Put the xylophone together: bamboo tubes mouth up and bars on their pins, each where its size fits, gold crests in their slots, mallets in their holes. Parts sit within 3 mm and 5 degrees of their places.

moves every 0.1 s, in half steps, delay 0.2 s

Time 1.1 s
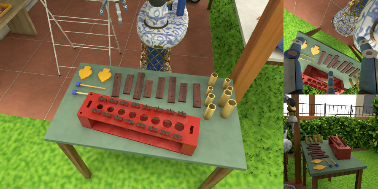C552 R463654511499600499599500485142t500418647i571541647m429541647e518565564

hold
R500498500t500506500i495497500m505497500
R500494500t500512500i490494500m510494500
Rt500511500i490494500m510494500
Rt500509499i491495499m509495499
Rt500506500i491495500m509495500
Rt500505500i490495500m510495500
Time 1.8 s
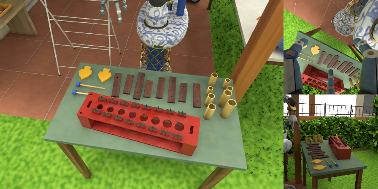C552 R463653511499600499599500485124t500430647i561535647m440535647e518565564

Rt500506500i490494500m510494500
Rt500507500i490494500m510494500
R500498500t500508500i490494500m510494500
R500488500t500508500i490494500m510494500e500488500
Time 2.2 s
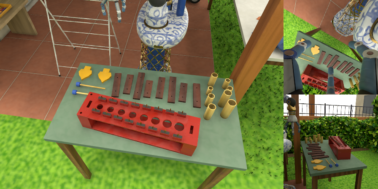C552 R463653511499600499599500485101t500437647i549529647m451529647e518565564

R500470500t500508500i490494500m510494500e500470500
R500458500t500508500i491495500m509495500e500460500
R500454500t500509500i496497500m504497500e500458502
R500456500t500510500i497498500m503498500e500458500
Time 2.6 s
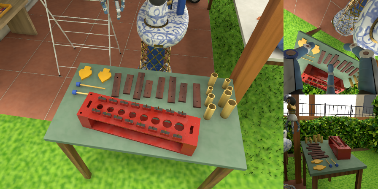C552 R463648511499600499599500485077t500447647i538522647m462522647e518560565

R500466500t500504500e499460496
R500484500t500508498i486492496m514492496e499476496
Rt500503500i499500500m501500500
Rt500505500
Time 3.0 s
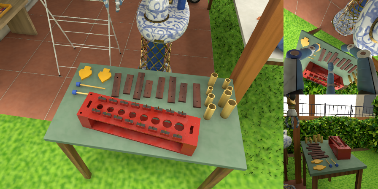C552 R463640511499600499599500485065t500456647i534519647m466519647e518552564

hold
hold
hold
B504502500
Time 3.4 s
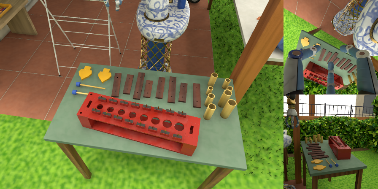C552 R463640511500600499599500485059t500462646i532519647m468519647e518552564

B512505500
B522509500
B530513501
B536516501
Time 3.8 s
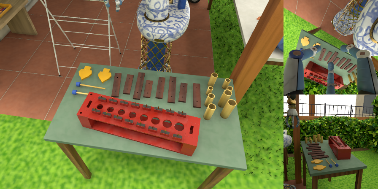C552 R463640507500600499599500485060t500462646i533519647m467519647e520552559

B540518501
B542519501
B541518500
B538516500
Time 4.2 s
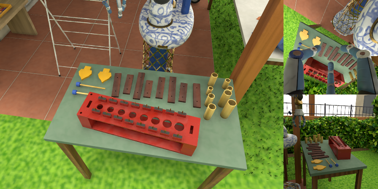C552 R468640489500600499599500485060t500462646i533519647m467519647e525552541

B532514501
B524510501
B514506500
hold
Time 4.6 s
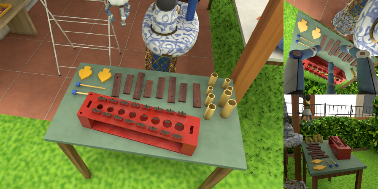C552 R473640473499600500599500485060t500462646i533519647m467519647e529552526

hold
hold
hold
hold
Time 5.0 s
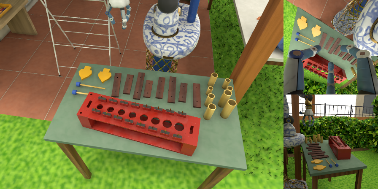C552 R474640471499600499599500485060t500462646i533519647m467519647e529552525

hold
R504490499t500501500i498499499m502499499
R511482494t500505499i493496498m507496498
R530482482t500502500i499499500m501499500
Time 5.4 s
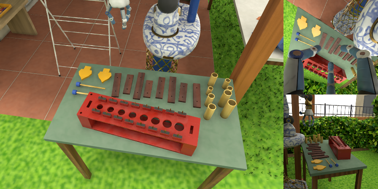C552 R474640471500600500599500485060t500462646i533519647m467519647e529552525

R552488468t500504499i495497499m505497499
R570504457t500499501i502501501m498501501
R583518452
R588522449
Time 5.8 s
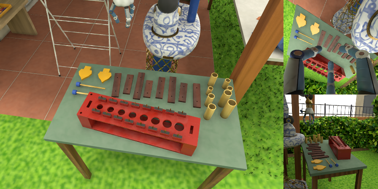C552 R482637465499600499599501485051t500466646i529517646m471517646e530553528

R588524449
R588524449
R588524449
R589524447
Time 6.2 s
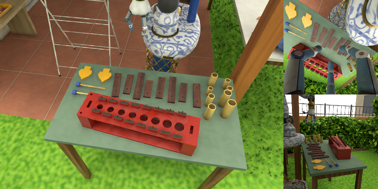C552 R502642454499600500599501485055t500464647i531518647m469518647e530552525

R589524447
R589524447
R589524447
R589526447
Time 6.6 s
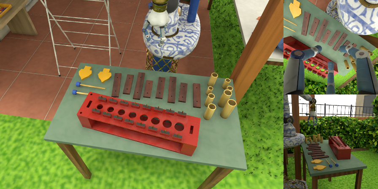C552 R521647443499600500599501485055t500464647i531518647m469518647e531550514

R589526447
R589524447
R589524447
R589526447
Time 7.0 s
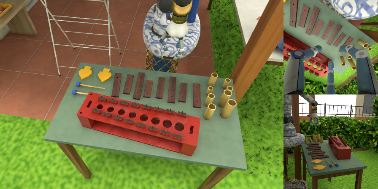C552 R541653431499600500599501485055t500464647i531518647m469518647e535551500

R589526447
R589524447
R589524445
R589524445
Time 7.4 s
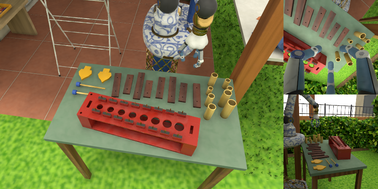C552 R560658420499600500599501485055t500464647i531518647m469518647e541554484

R589526447
R587526446
R589528447
R587534446
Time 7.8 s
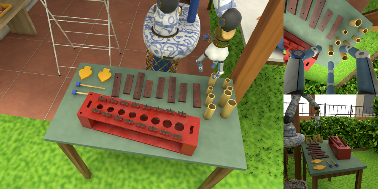C552 R580664408499600500599501485055t500464647i531518647m469518647e550562470

R584542448
R575556452
R563568460
R543572472
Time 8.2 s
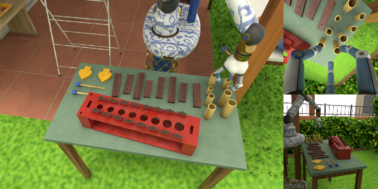C552 R599672397499600500599501485055t500464647i531518647m469518647e562574457

R524570483
R510552492
R503532496
R498514498
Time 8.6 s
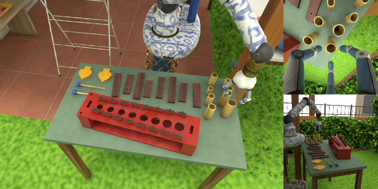C552 R607687392500600500599500485055t500464647i531518647m469518647e568585450

R498504500
hold
hold
hold
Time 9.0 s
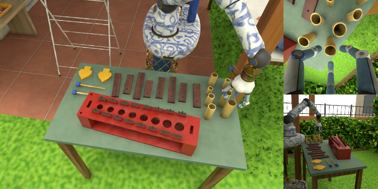C552 R607690391500600499599500485055t500464647i531518647m469518647e568585450

R500506498t500501500i499499500m501499500e508504502
R498514498500502500500t500505499i495497499m505497499
R500522500t500503500i498499500m502499500
R498528500t500503499i497499499m503499499
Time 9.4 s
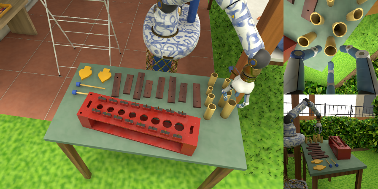C552 R608691391500600499599500485052t500466647i529517646m470517646e569586449

R500526500t500506498i493496498m507496498
R500518500t500502500i498499500m502499500
Rt500504499i495497499m505497499
Rt500497501i503502501m497502501
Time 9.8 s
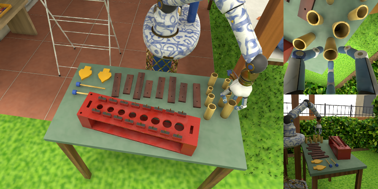C552 R608696391500600499599500485041t500471645i524514645m476514645e570589448

R500500500
Rt500497501i504502501m496502501
Ri502501501m498501501
Rt500502500i499499500m501499500
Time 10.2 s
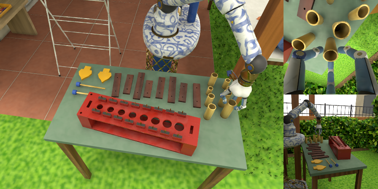C552 R607697391500600499599500485047t500468646i527516646m473516646e570589448

Rt500505500i496498500m504498500
Rm504497500
Rt500504500i496498500m504498500
Rt500505500i496498500m504498500
Rt500501499i499499499m502499499
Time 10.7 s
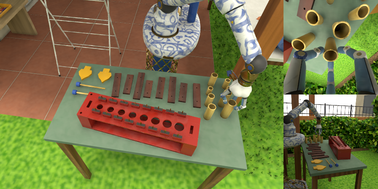C552 R607697391500600499599500485039t500473647i524514647m476514647e570589448

Rt500504498i494496497m507496497
Rt500508497i489493495m511493495
Rt500510497i488493495m512492495
hold
hold
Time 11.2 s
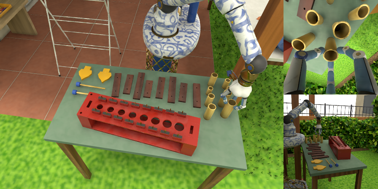C552 R607697391500600499599500485037t500474646i523513646m477513646e570589448

R500488500
R498474500
R496454499
R491436496
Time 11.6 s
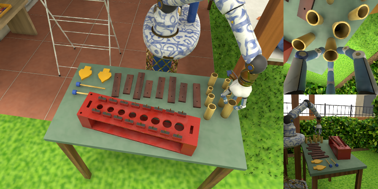C552 R608695391500600499599500485037t500474646i523513646m477513646e569588449

R480420490500502500500
R465412483500504500500
R448416475502504500500
R435428468502504500500
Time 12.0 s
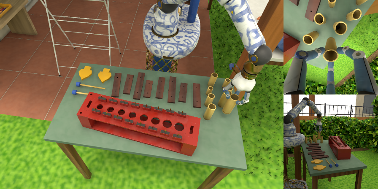C552 R604680389500600499599499484037t500474646i523513646m477513646e564580452

R426442462500504500500
R420452461500504500500
R413462457500506500500
R411472457
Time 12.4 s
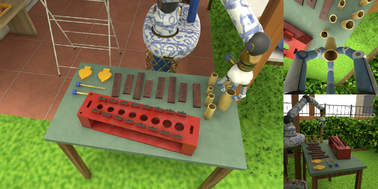C552 R589665382501600499598499481037t500474646i523513646m477513646e555576452

R409478457502504502500
R409480455500506502500
R409480455
R409482457500504500500
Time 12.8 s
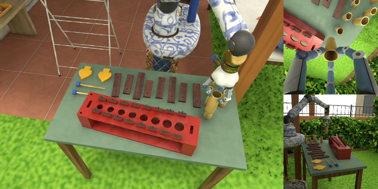C552 R569659373500600499597500477037t500474646i523513646m477513646e547577449

R409492455500504500500
R413506457500504500500
R431526467
R453542478500502502500
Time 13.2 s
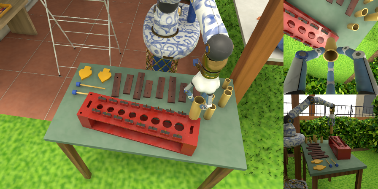C552 R549656363500600499597500474037t500474646i523513646m477513646e539583442

R476540489
R493528496
R500514500498502500500
hold
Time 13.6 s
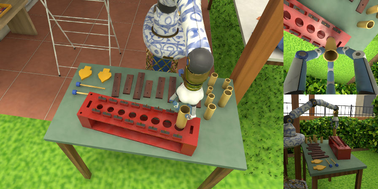C552 R540664359500600500596500473037t500474646i523513646m477513646e536587439

Rt500509496i489495496m512494495
hold
hold
R500504502502498502500
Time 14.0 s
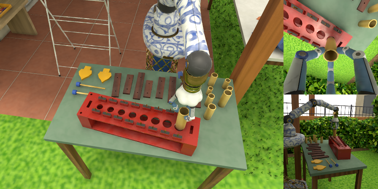C552 R540665359500600499596500472036t500474646i523513646m477513646e536587439

R499510504
R500514502
R500518500
R500530500
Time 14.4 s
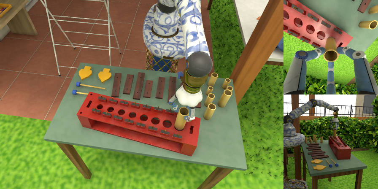C552 R540667359499600500596501473036t500475646i523514646m477514646e536588439

R500542500
R500548500
R500550500
R500550500e510518490
